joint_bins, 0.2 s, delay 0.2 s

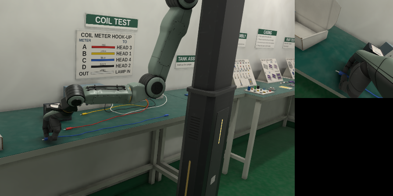R joints -64 10 81 -35 -75 83, 409 433 7, 3 16 -99, 98 -20 0, 0, tips 22 43 128, 25 66 131, 8 54 76, -13 51 68. Torso joints 781. Base. Camera -566 1073 510, 57 -78 -25, -79 -60 8

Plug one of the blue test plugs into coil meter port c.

128 128 135 129 123 124 0 128 128 128 128 128 128 128 128 128 128 128 128 128 128 128 128
